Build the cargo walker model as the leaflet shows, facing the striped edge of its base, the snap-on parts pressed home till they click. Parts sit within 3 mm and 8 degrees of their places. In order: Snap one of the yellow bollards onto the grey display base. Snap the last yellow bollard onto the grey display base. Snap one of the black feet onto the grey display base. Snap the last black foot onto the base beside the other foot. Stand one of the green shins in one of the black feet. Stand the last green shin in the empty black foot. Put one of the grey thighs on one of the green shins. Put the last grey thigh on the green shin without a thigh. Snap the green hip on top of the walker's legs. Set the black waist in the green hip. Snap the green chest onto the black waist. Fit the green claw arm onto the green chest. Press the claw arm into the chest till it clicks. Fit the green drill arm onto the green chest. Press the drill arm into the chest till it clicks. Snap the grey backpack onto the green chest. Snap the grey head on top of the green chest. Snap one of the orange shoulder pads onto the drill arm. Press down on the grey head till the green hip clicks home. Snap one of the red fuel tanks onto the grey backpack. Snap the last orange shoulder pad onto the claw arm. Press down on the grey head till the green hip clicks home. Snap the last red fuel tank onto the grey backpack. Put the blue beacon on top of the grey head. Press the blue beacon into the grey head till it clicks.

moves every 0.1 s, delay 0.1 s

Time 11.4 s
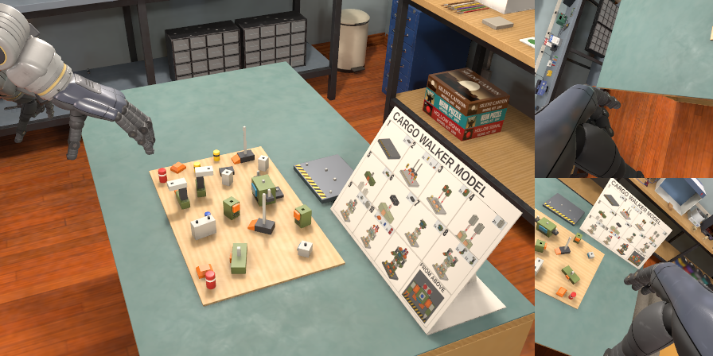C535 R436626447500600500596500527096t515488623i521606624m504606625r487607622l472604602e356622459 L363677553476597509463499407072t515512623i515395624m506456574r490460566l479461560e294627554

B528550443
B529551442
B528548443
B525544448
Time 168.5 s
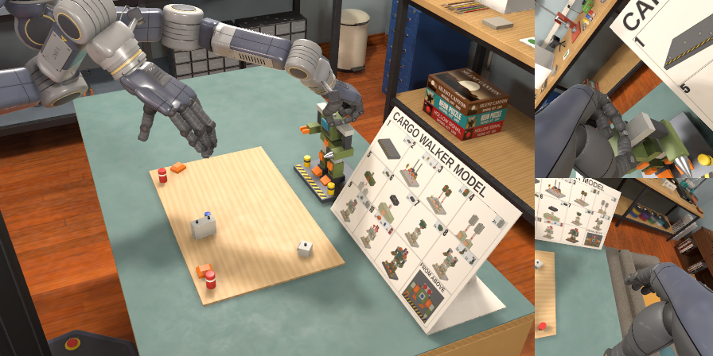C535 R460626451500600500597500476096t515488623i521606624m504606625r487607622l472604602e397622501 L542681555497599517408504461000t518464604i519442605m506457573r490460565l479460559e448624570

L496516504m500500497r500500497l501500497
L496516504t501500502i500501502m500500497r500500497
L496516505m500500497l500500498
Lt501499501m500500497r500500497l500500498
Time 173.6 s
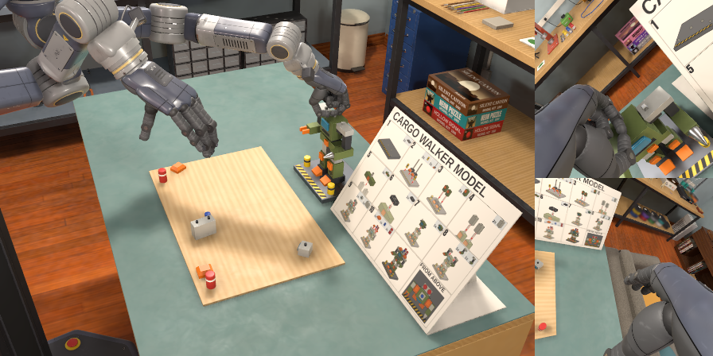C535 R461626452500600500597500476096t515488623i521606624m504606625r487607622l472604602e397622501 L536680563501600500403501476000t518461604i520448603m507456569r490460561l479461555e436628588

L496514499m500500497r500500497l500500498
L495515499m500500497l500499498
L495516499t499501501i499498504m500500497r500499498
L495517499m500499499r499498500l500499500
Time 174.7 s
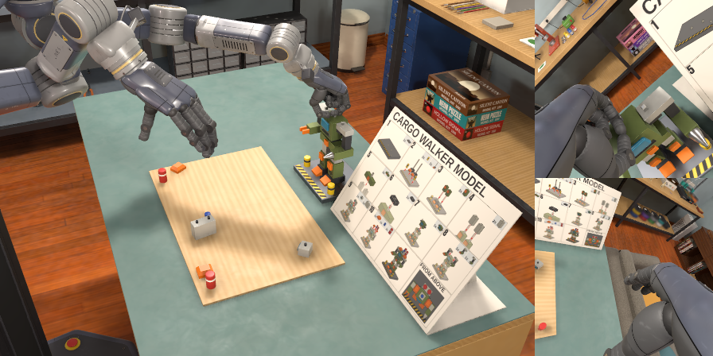C535 R461626452500600500597500476096t515488623i521606624m504606625r487607622l472604602e397622501 L536681563503600500403503476000t518462605i520449602m507456565r490458558l478459553e436629588

L495493499500500500500t500502501i499494506m500499504r500500502l501502503
L497479499t500503501i499494504m500500505r500502507l501502506
L498466500i499495502m500502505l500501505e502483503
L497470499m499501506e502484502
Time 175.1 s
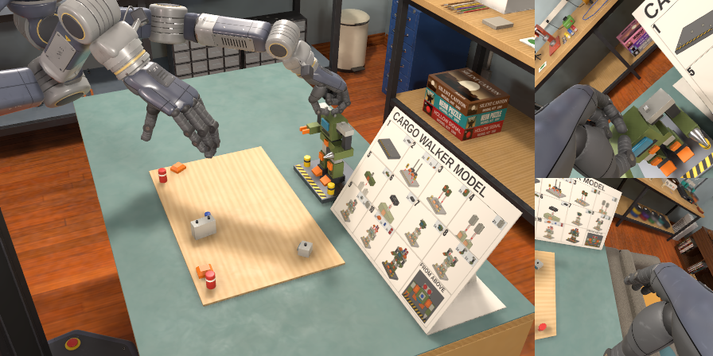C535 R462626452500600500597500476096t515488623i521606624m504606625r487607622l472604602e397622501 L536675563503600500403502476000t518464606i519443607m507456569r490459562l479461557e436625590

L497483499r500500502l500500502
L498493498m500500502
Lm500500501r500500501
hold
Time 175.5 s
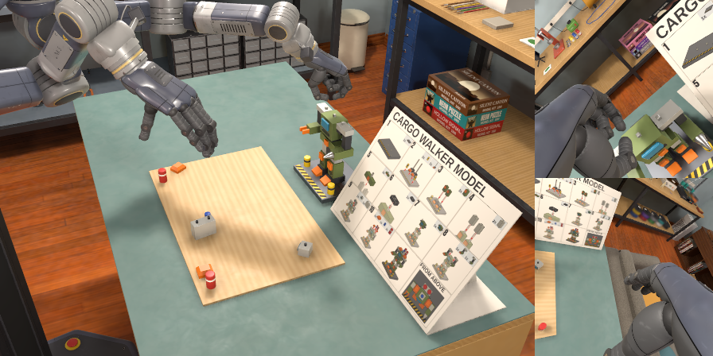C535 R461626452500600500597500476096t515488623i521606624m504606625r487607622l472604602e397622501 L535668563502600500403502476001t518465606i518441608m506457574r490460566l479461560e436623590

hold
hold
Lt500503505i499496506
Lt500516515i497482516
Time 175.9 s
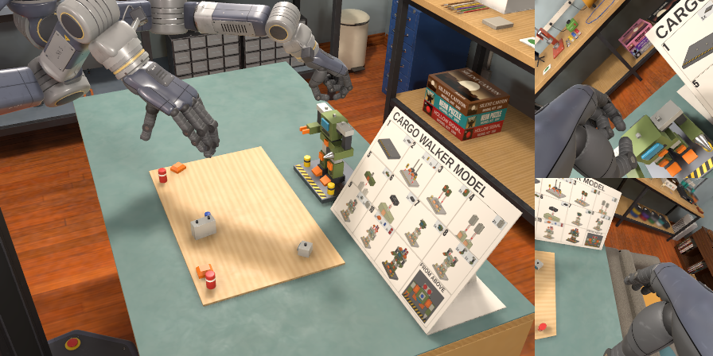C535 R461626452500600500597500476096t515488623i521606624m504606625r487607622l472604602e397622501 L535668563502600500403502476001t518465606i518441608m506457574r490460566l479461560e436623590

Lt499530518i496465517
Lt499537512i498463509
Lt499531503i500473499
Lt498519498
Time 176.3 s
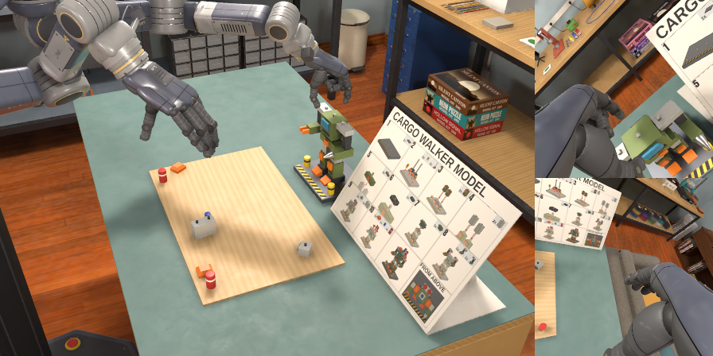C535 R461626452500600500597500476096t515488623i521606624m504606625r487607622l472604602e397622501 L535668563502600500403502476055t517499625i514402626m506457574r490460566l479461560e436623590

hold
hold
L499497499t499499500i500500501
L499491499t500486501i500508500
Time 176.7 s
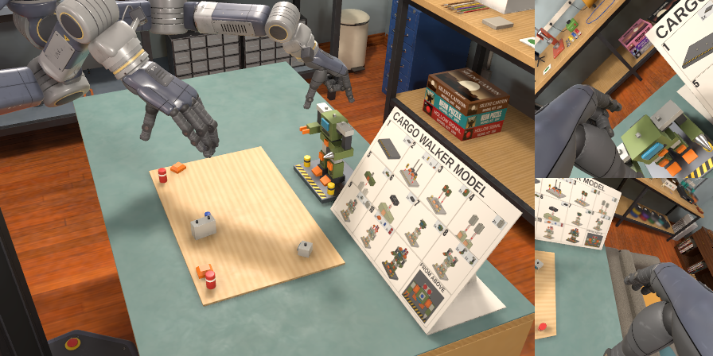C535 R461626452500600500597500476096t515488623i521606624m504606625r487607622l472604602e397622501 L535668563502600500403502476069t515512623i515399625m506457574r490460566l479461560e436623590

L498485498t500484501i500511500
L491489493502499500500t500495501i500503500
L482498486504498501500t500492501i500507501m500500499r500500499l500500499
L471510478505497502500t500496500i500502500m500499500r499500500l501500500e498502502
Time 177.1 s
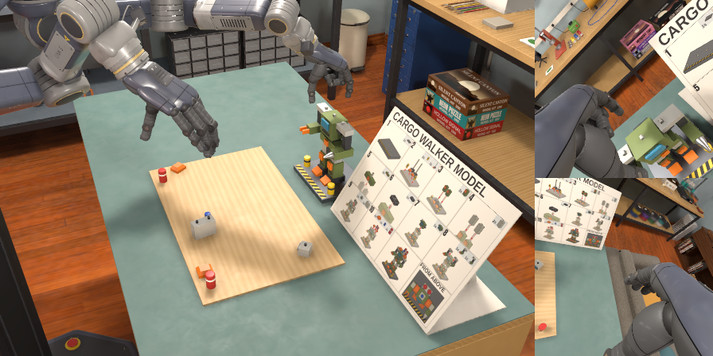C535 R461626452500600500597500476096t515488623i521606624m504606625r487607622l472604602e397622501 L533664561502600502403503475053t515500625i515406625m506457574r490460566l479461560e436622591

L463520472507496502500t500490500i500509500m500500499r500500499l500500499e498505501
L459525469508496503500t500488500i500511500m500500497r500500497l501500497e501507497
L458525468508496503500t500501500i500499500m500500501r500500501l500500501
L458525468508495503500i500496500l500500501
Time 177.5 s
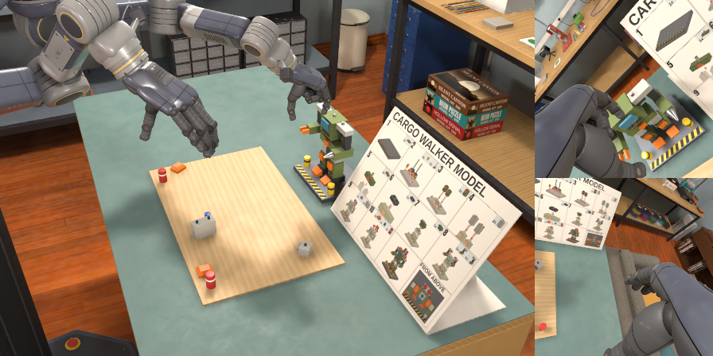C535 R461626452500600500597500476096t515488623i521606624m504606625r487607622l472604602e397622501 L517673549499599513405502470036t515488625i515418626m506457572r490460564l479461558e436625590

L458526467507495504500m500500502r500500502
L458526467507496504500e512512479
L458526468508496504500e513511476
L458525468508496504500e513514472
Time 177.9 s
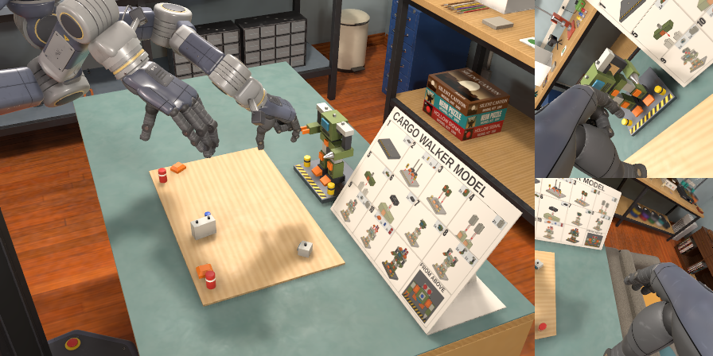C535 R461626452500600500597500476096t515488623i521606624m504606625r487607622l472604602e397622501 L498685536493597524407502464045t515494625i515412626m506457574r490460566l478461559e440630582

L458525468508496505500e512518467
L458525468508495505500e510520464
L458526468507495504500e508521461
L459526469507496504500e505521460
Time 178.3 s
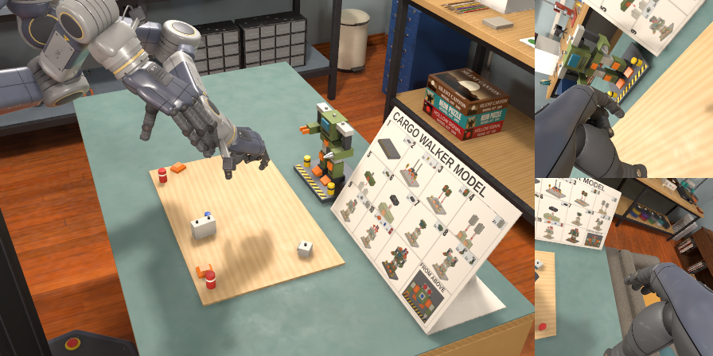C535 R461626452500600500597500476096t515488623i521606624m504606625r487607622l472604602e397622501 L480696522485593534410501457045t515495625i515412626m506457574r490460566l478461559e444639566

L460525470507496505500e505516458
L464522473506496504500e506505460
L471517478505497503500e506499464
L482510486503498502500e505496476
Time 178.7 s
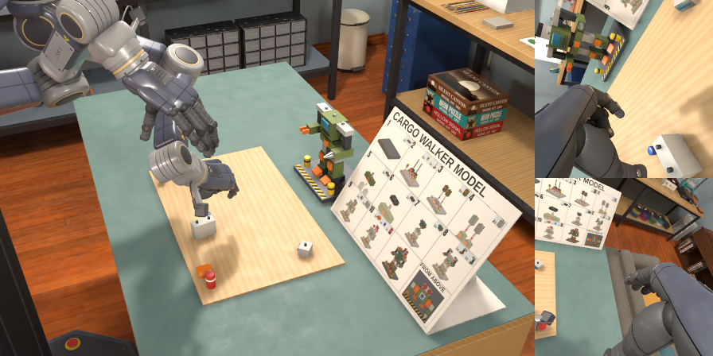C535 R461626452500600500597500476096t515488623i521606624m504606625r487607622l472604602e397622501 L463707510478588542412500452045t515495625i515412626m506457574r490460566l478461559e447643549

L491505493e504495488
L496501498500500501500
hold
hold
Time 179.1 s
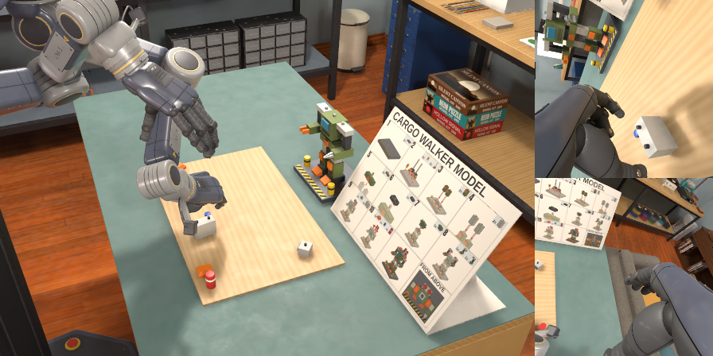C535 R461626452500600500597500476096t515488623i521606624m504606625r487607622l472604602e397622501 L459709508476587544413500451045t515495625i515412626m506457574r490460566l478461559e448641546

hold
L499503499t500501500i500499500
L499508499t500496500i500503500m500500499e501497495
L499515499t500499500i500501500m500499500e502496492
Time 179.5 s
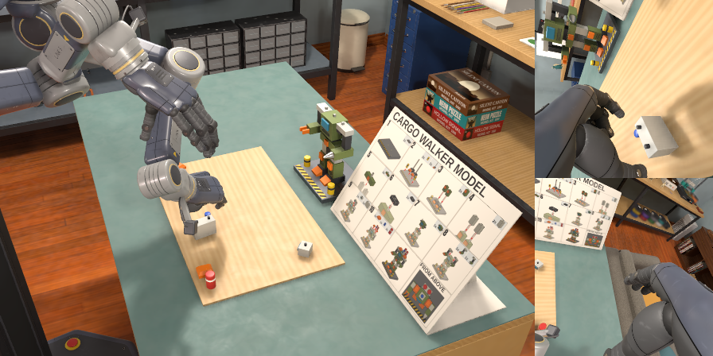C535 R461626452500600500597500476096t515488623i521606624m504606625r487607622l472604602e397622501 L459710507475587544413500451046t515495625i515411626m506457574r490460566l478461559e448641545

L499519499t500496500i500504500m500500499e500502492
L499516500t500501500i500499500m500500501e498505495
L499509500
L499504499
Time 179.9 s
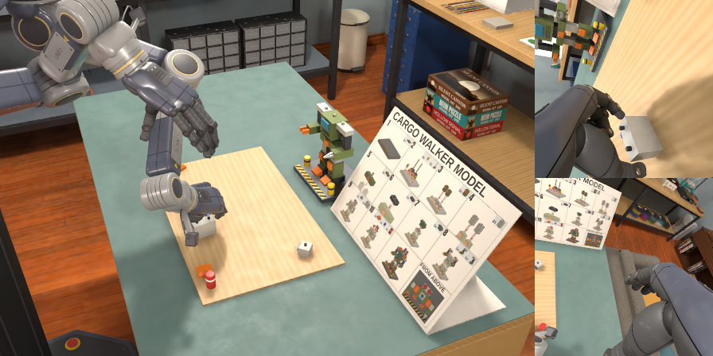C535 R461626452500600500597500476096t515488623i521606624m504606625r487607622l472604602e397622501 L460717507475587544413500451042t515493625i515414626m506456574r490460566l478461559e447642543

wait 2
Lt500498500i500502500
L499499500t500497500i500503500
hold
Lt500497500i500503500
Lt500497500i500503500
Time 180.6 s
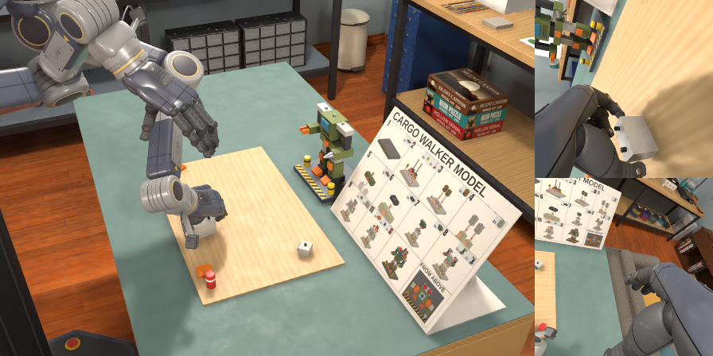C535 R461626452500600500597500476096t515488623i521606624m504606625r487607622l472604602e397622501 L460718507475587544413500451039t515490625i515416626m506456575r490460566l478461559e447642543

Li500504500
Lt500497500i500504500
Lt500497500i500504500
Lt500497500i500505500
Lt500497500i500501500
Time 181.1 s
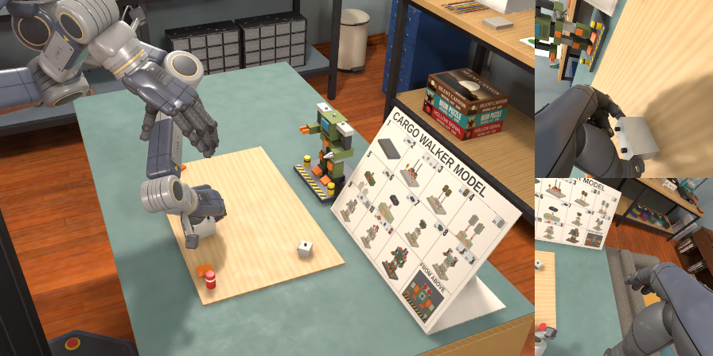C535 R461626452500600500597500476096t515488623i521606624m504606625r487607622l472604602e397622501 L460718507475587544413500451033t515487624i515421625m506456574r490460566l478461559e447642543

Lt500496499i500505499m500500499
Lt501491499i501510499m500500497r500500497l501499498
Lt501487498i502515497
L499495500m500500497r500500497l501500497
L499488500t500484498i501515498m500500497r500500497l500500498
L501475501500501500500m500500497l500500498e510477501
L505464503500503500500t501484498m500500497r500500497l500500498e517456500
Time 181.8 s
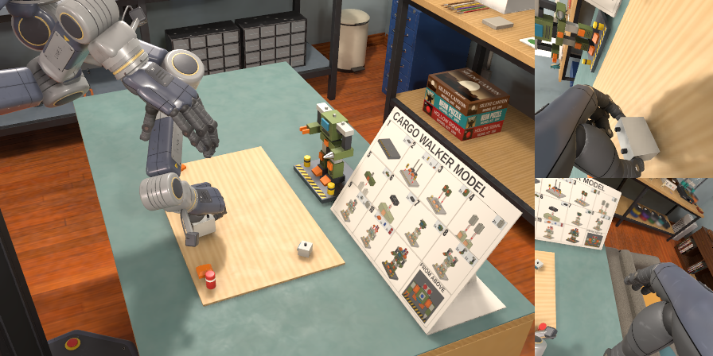C535 R461626452500600500597500476096t515488623i521606624m504606625r487607622l472604602e397622501 L460714507475587544413500451032t515487624i515423625m506456570r490460562l479460556e449638544

L515459510500509500500m500500497r500500497l501499498e517443507
L525461518500514500500e510449520
L533467525501519500500m500500497r500499497l500499498e503457531
L538473528501522500500e497464540
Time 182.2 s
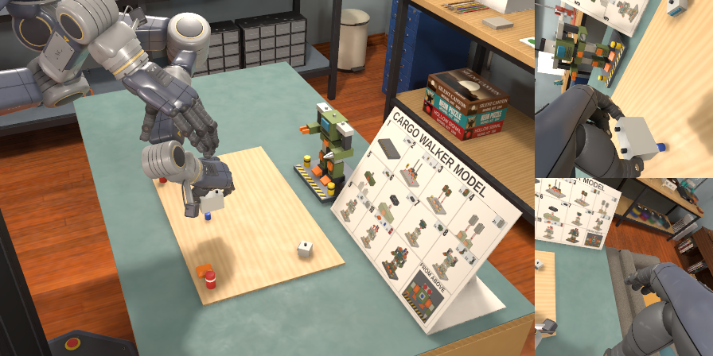C535 R461626452500600500597500476096t515488623i521606624m504606625r487607622l472604602e397622501 L469697513484587547406500467032t515486624i515423625m506456567r490460559l479459554e454615552

L541475529500523500500m500500497l500500498e491472545
L542476529500524500500e486473547
L541476530500524500500m500499498r500499499l500499499e482470543
L541476530500524500500e478470542
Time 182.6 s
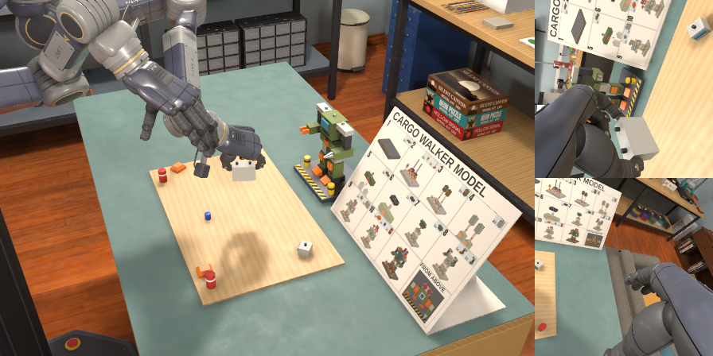C535 R461626452500600500597500476096t515488623i521606624m504606625r487607622l472604602e397622501 L489687527501586550400499503032t515486624i515423625m506456563r490459557l479459552e448602572

L541475529499524499500e475474539
L541476529499524499500r499498499e474481535
L541476530500524500500e474494534
L541476530500523500500e476505531
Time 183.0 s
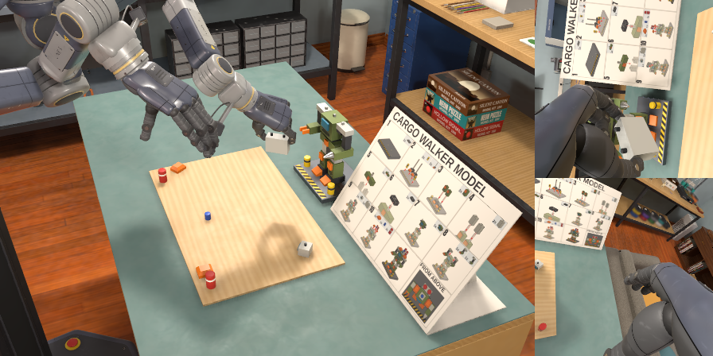C535 R461626452500600500597500476096t515488623i521606624m504606625r487607622l472604602e397622501 L508676540519586547408499539032t515486624i515423625m506455563r490457556l478458551e437594588

L537479526499521500500e482506522
L532481523499519500500e489502512
L530481521499517499500e494504507
L528482520500516499500
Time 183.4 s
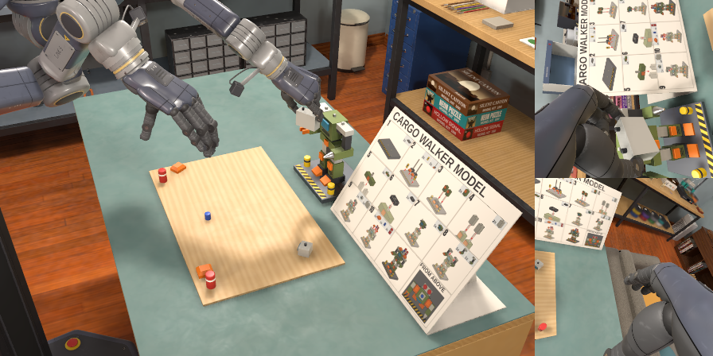C535 R461626452500600500597500476096t515488623i521606624m504606625r487607622l472604602e397622501 L525667552531587539424499565032t515486624i515423625m506455563r490457556l478458551e431595595

L526484519500516499500
L526486518500516499500
Re500500500 L528491520500516499500e511546493
L528496521501517500500e517546482
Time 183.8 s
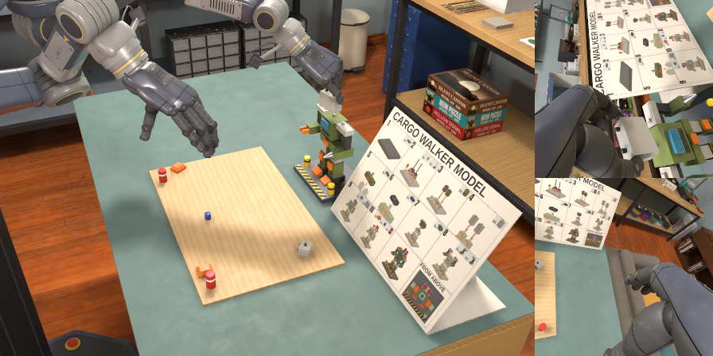C535 R461626452500600500597500476096t515488623i521606624m504606625r487607622l472604602e397622501 L538661561541586529442500581032t515486624i515423625m506455563r490457556l478458551e433609595

L523508518501515500500
L517521512500511499500
L510528507501507499500
L502530503
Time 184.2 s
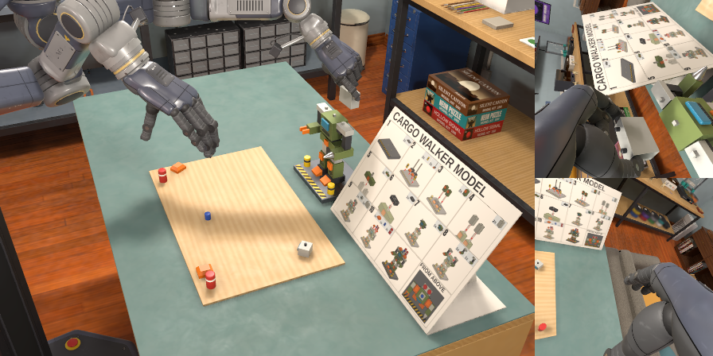C535 R461626452500600500597500476096t515488623i521606624m504606625r487607622l472604602e397622501 L548667568545587520459500591032t515486624i515423625m506455563r490457556l478458551e440621585

L499524501
L498513500
L496504499
L493501497
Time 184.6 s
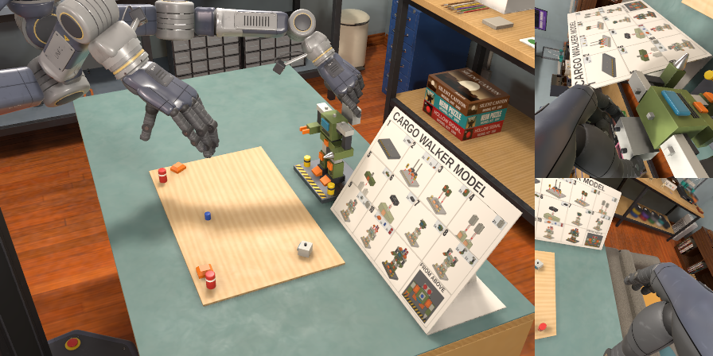C535 R461626452500600500597500476096t515488623i521606624m504606625r487607622l472604602e397622501 L549676568546586520460500592032t515486624i515423625m506455563r490457556l478458551e440625584

L492499497
L493498497
L495498498
L497499498
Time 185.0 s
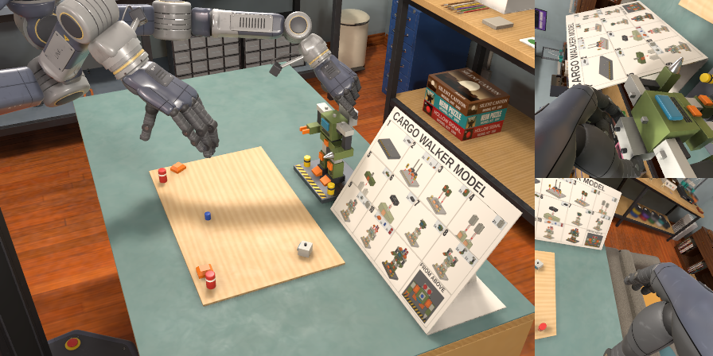C535 R461626452500600500597500476096t515488623i521606624m504606625r487607622l472604602e397622501 L547677567546586521460499592032t515486624i515423625m506455563r490457556l478458551e438625587

hold
hold
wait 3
L497498499
hold
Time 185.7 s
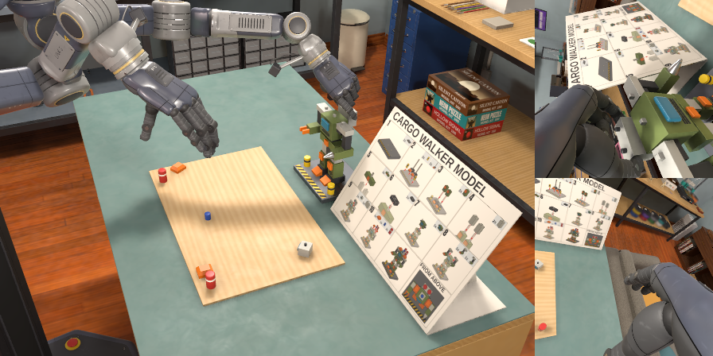C535 R461626452500600500597500476096t515488623i521606624m504606625r487607622l472604602e397622501 L546677567546586521460499592032t515486624i515423625m506455563r490457556l478458551e438625587

L498498499
hold
hold
L499500499499501500500
L499502498498501501500
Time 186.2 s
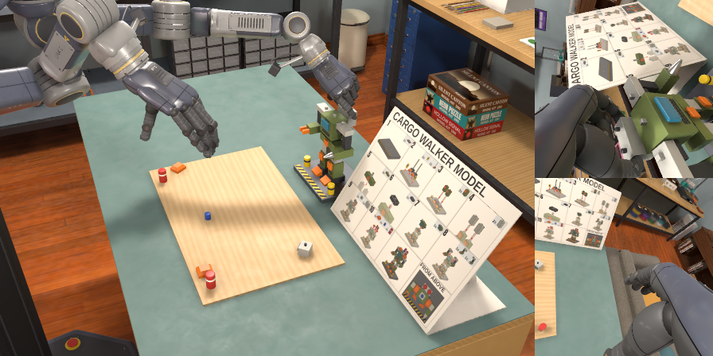C535 R461626452500600500597500476096t515488623i521606624m504606625r487607622l472604602e397622501 L546677567546587520460500592032t515486624i515423625m506455563r490457556l478458551e438626586

L499503498
L499503499
L498502500
L498502499
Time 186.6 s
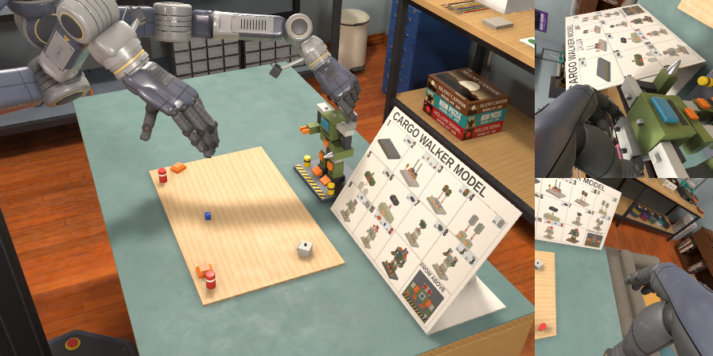C535 R461626452500600500597500476096t515488623i521606624m504606625r487607622l472604602e397622501 L547678567545587519461501592032t515486624i515423625m506455563r490457556l478458551e439626585

L498502499
L498502499
L498502499
hold
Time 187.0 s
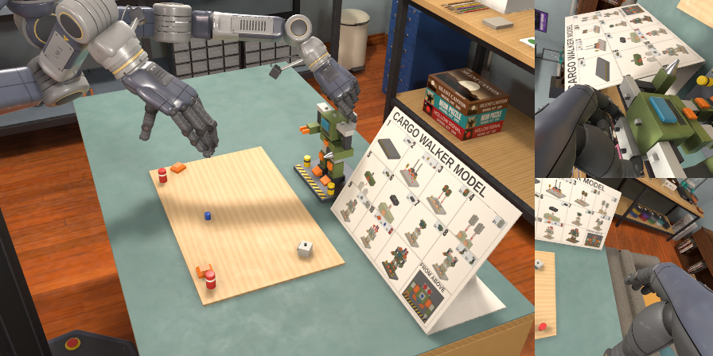C535 R461626452500600500597500476096t515488623i521606624m504606625r487607622l472604602e397622501 L547679567545587519461501592032t514486624i515423625m506455563r490457556l478458551e439627585

hold
L498503499t502474495i503525494m500500501r500500501
L498507498t504460489i505538487
L498508498t505457487i506541485
L498506498t507456485i507542484
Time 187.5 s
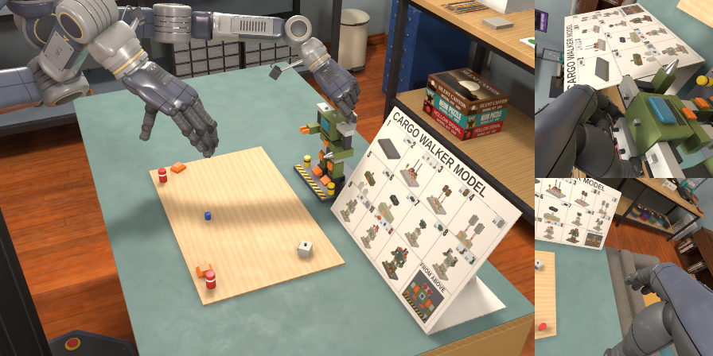C535 R461626452500600500597500476096t515488623i521606624m504606625r487607622l472604602e397622501 L547680567546587519461501592031t512486624i513424625m506455563r490457557l478458551e439627585

Lm500500499r500500499
L499506499t509456486i506542484
L498507499t510458486
hold
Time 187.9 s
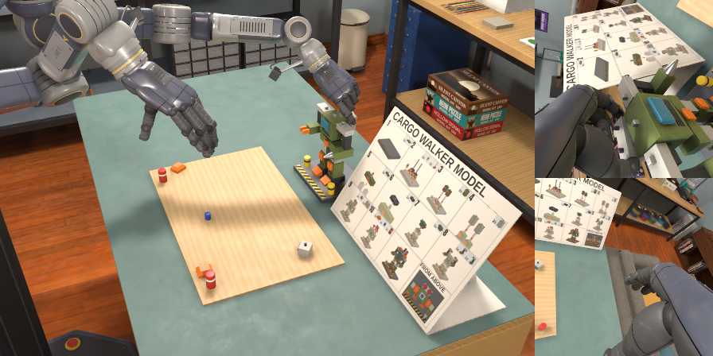C535 R461626452500600500597500476096t515488623i521606624m504606625r487607622l472604602e397622501 L547680567546587519460501592030t511485624i516423625m506455563r490457556l478458551e439628585

hold
hold
L498507498500498501500
L498509497500495501500
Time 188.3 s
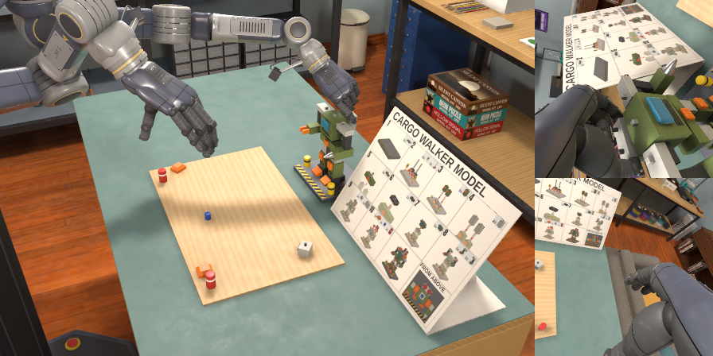C535 R461626452500600500597500476096t515488623i521606624m504606625r487607622l472604602e397622501 L546680567546587519460501592031t512485624i514423625m506455563r490457556l478458551e439628585

L497511497500495501500t510456485
L497511498
L498511498
L497511497
